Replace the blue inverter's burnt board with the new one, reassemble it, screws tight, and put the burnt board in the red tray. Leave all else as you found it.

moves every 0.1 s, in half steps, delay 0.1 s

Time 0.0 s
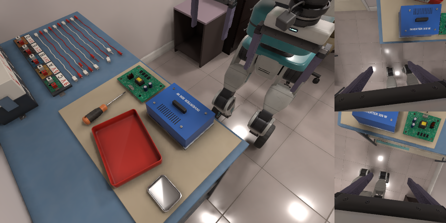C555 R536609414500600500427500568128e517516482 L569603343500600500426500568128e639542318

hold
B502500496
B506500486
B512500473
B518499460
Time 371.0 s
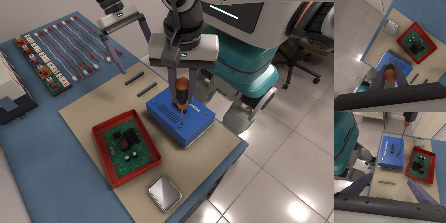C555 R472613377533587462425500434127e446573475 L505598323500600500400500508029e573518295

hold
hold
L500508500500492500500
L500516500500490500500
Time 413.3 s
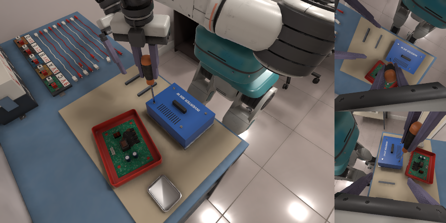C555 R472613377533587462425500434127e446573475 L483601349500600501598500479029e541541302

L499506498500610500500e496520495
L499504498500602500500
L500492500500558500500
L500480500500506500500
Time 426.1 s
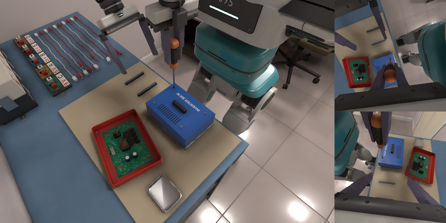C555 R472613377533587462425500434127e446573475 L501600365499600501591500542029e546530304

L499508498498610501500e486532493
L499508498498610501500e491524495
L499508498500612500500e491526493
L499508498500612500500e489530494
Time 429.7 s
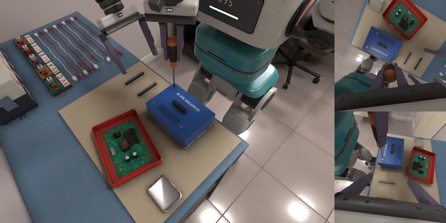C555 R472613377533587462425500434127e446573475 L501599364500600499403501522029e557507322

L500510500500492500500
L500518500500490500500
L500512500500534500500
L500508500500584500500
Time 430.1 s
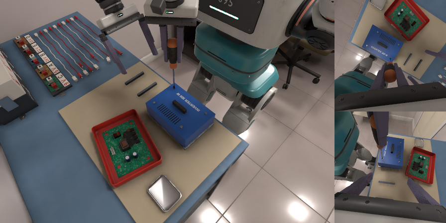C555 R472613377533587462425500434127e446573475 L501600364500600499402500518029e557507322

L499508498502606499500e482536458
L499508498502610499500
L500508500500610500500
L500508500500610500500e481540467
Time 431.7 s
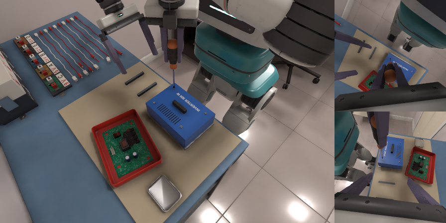C555 R472613377533587462425500434127e446573475 L501600365500600501596500473029e543537302

L499508498500610500500e489534494
L499508498500610500500e488534497
L499508498500610500500e489532496
L499506498500602500500e490528498
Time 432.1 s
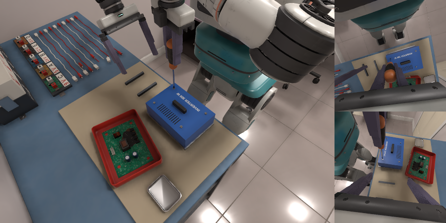C555 R472613377533587462425500434127e446573475 L501600365500600500545500411029e540543302

L499494498500558500500
L500482500500506500500
L500482500500452500500
L500494500500410500500e513472499
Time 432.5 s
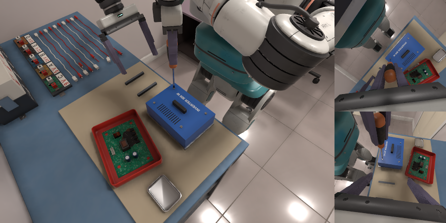C555 R472613377533587462425500434127e446573475 L501599365501600500503500400029e539546302

L499500498500394500500
L500500500500392500500
L501500502500392500500e514470503
L500500500500392500500
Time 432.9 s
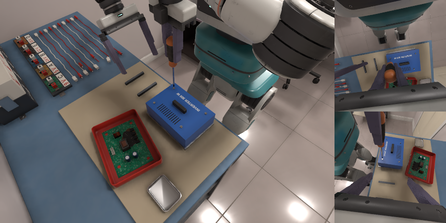C555 R472613377533587462425500434127e446573475 L501598365500600501563500422029e541540302

L499500498500392500500
L499500498500392500500e516466506
L500500500500392500500
L501500502500390500500e516464511
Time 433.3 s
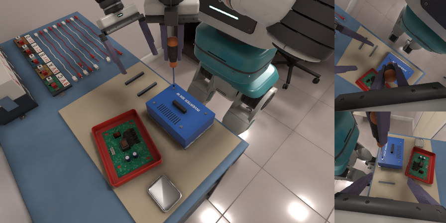C555 R472613377533587462425500434127e446573475 L501598364500600501600500494029e545533303

L500502500500390500500
L500500500500392500500e515464515
L500500500500392500500
L500500500500392500500e518464521
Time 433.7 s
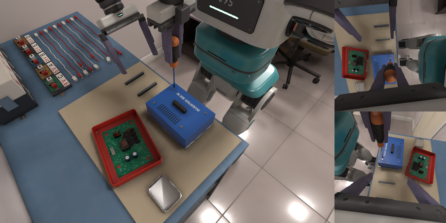C555 R472613377533587462425500434127e446573475 L501598364499600500563500578029e548525306

L500500500500392500500
L500500500501392502500e517462525
L500500500501392502500
L500500500502392499500e518464531
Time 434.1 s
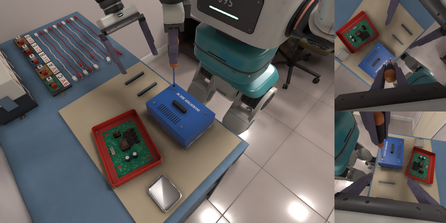C555 R472613377533587462425500434127e446573475 L501599364499600499485501599029e552517311

L500500500502390499500
L500500500500390500500
L500500500500392500500
L500500500500400500500e510480524
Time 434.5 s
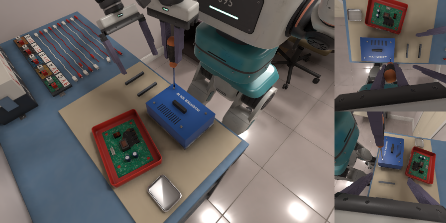C555 R472613377533587462425500434127e446573475 L501599364500600499416500554029e556510318

L500500500500438500500
hold
hold
L500500500500500500500
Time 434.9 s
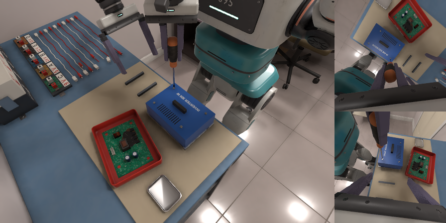C555 R472613377533587462425500434127e446573475 L501599364500600499400500509029e557507322

hold
L500502500500498500500
L500510500500490500500
L500516500
L500512500498536501500
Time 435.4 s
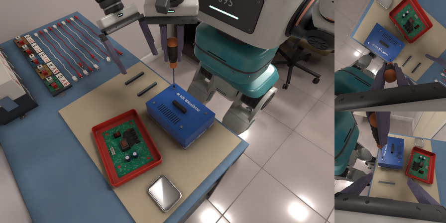C555 R472613377533587462425500434127e446573475 L501600364500600500400500505029e557507322

L500508500500584500500
L499508498500604500500e482536460
L499508498500610500500e484536463
L500508500500612500500e482538464
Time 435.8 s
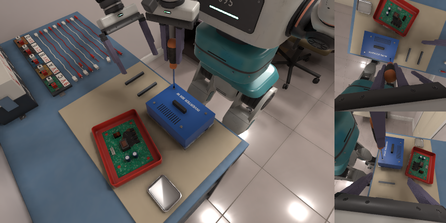C555 R472613377533587462425500434127e446573475 L501600365500600499410500543029e554511317

L499508498500610500500e483540466
L499508498500610500500e482542469
L499508498500610500500e481542471
L499508498500610500500e483540475
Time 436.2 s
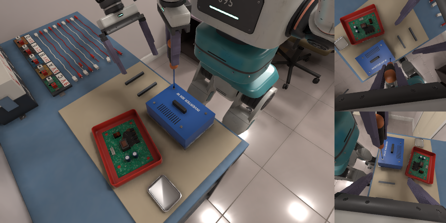C555 R472613377533587462425500434127e446573475 L501600365499600499482500598029e550520310

L499508498500610500500e483540477
L499508498500610500500e483540481
L499508498500612500500e484540483
L499508498500612500500e485540485
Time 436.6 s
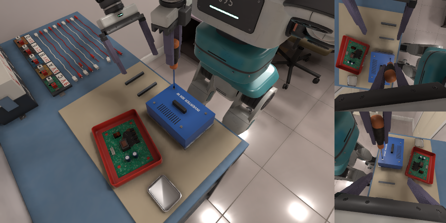C555 R472613377533587462425500434127e446573475 L501600365499600500561500580029e547528305

L499508498500610500500e485538487
L500508500500610500500e486536489
L500508500498610501500e485536491
L500508500500610500500e486536493
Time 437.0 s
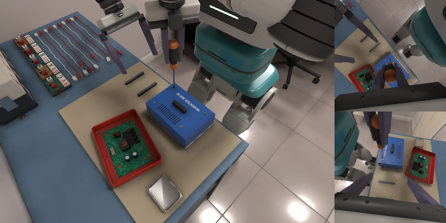C555 R472613377533587462425500434127e446573475 L501601365500600501600500508029e544535302

L499508498500610500500e490534491
L499508498500610500500e489534494
L499508498500612500500e489534494
L499508498500612500500e489532496
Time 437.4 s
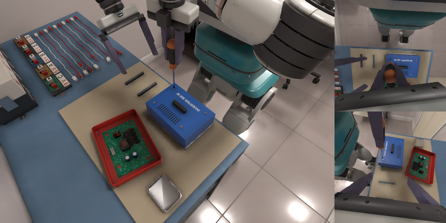C555 R472613377533587462425500434127e446573475 L501601365500600500573500431029e541542302

L499506498500602500500e490528498
L499494498500558500500
L499482498500504500500
L500484500500450500500
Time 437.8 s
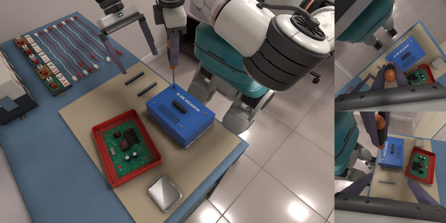C555 R472613377533587462425500434127e446573475 L501600365501600500514500401029e539546301

L500494500500410500500e512472502
L500500500500394500500
L500500500500392500500
L500500500500392500500e512470503
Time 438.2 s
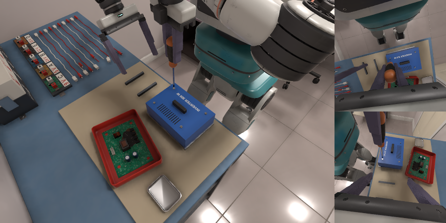C555 R472613377533587462425500434127e446573475 L501598364500600501566500425029e541541302

L498500501500392500500
L500500500500392500500e515468504
L499500498500392500500
L500500500500392500500e517466508
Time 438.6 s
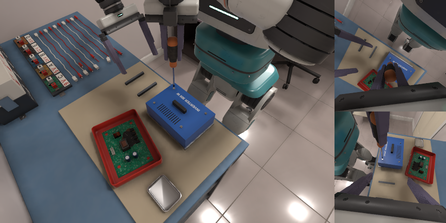C555 R472613377533587462425500434127e446573475 L501598365500600500600500498029e544535303

L500500500501392502500
L500500500501392502500e516464513
L500500500502390499500
L500500500502390499500e515464520
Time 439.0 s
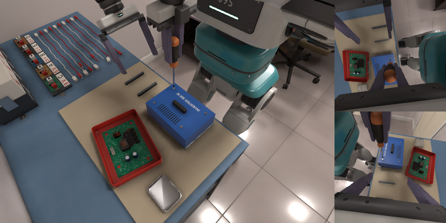C555 R472613377533587462425500434127e446573475 L501599364498600500568501573029e548527305

L500500500500392500500
L500500500500392500500e516462526
L500500500500392500500
L500500500500392500500e516464528
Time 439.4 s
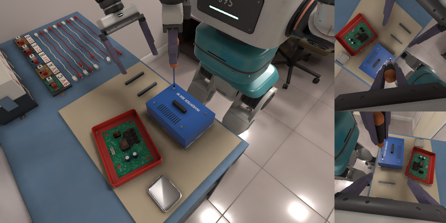C555 R472613377533587462425500434127e446573475 L501599364499600499491500600029e551519310

L500502500500392500500
L500500500501392502500e520464535
L500500500501392502500
L500500500502392499500
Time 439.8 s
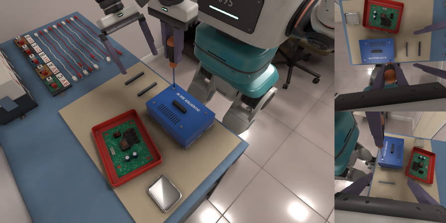C555 R472613377533587462425500434127e446573475 L501599364500600499420500560029e555511317

L500500500502398499500e510482522
L500500500500438500500
L500500500498480501500
hold
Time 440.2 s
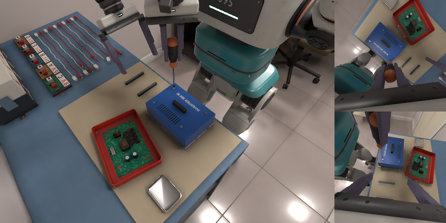C555 R472613377533587462425500434127e446573475 L501599364500600499400500496029e557507322

L502500499500500500500
L502502499500498500500
L500508500500490500500
L500514500
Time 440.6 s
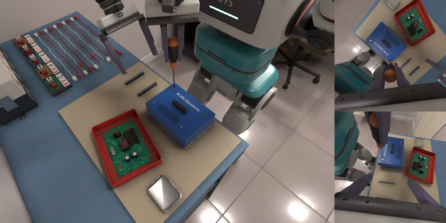C555 R472613377533587462425500434127e446573475 L501599364500600499400500494029e557506322

L500512500500534500500
L500508500500584500500
L500508500500606500500
L499508498502610499500e482538460
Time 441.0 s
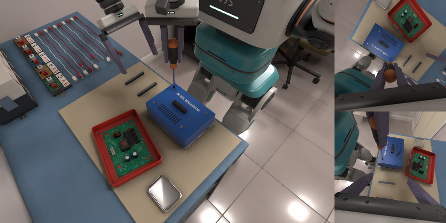C555 R472613377533587462425500434127e446573475 L501601365500600498402500520029e555509319

L499508498502610499500e482538464
L500508500500610500500e481540467
L500508500500610500500e482542469
L499508498500612500500e483542470
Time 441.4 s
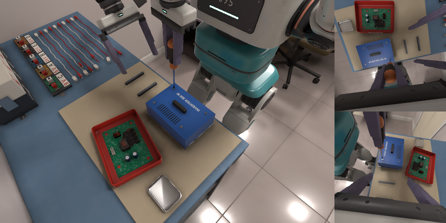C555 R472613377533587462425500434127e446573475 L501601365499600499449500586029e551517311

L499508498500612500500e482542473
L499508498500610500500e483542477
L500508500500610500500e483540481
L500508500500610500500e484540483
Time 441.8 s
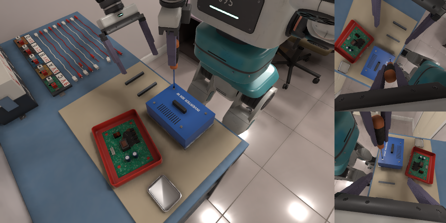C555 R472613377533587462425500434127e446573475 L501601365499600500530500595029e548526306

L500508500500610500500e485540485
L499508498500610500500e485538487
L499508498500612500500e484538489
L500508500500612500500e485536491
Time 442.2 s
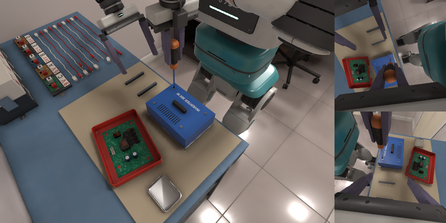C555 R472613377533587462425500434127e446573475 L501601365499600501591500542029e545533303

L500508500500610500500e486536493
L499508498500610500500e486536493
L499508498500610500500e489534494
L499508498500610500500e489532496
